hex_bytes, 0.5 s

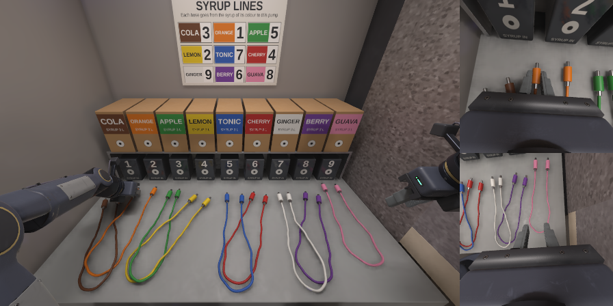R 387 295 279, 0 91 42, 100 0 0, 30. L -382 494 516, 1 77 64, 100 0 -2, 17. Base. Head 0 31. Camera 514, 0 52 86, 100 0 0

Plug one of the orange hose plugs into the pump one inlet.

800800800800800800B94A0B6507608117F77EAFF0800800800800800
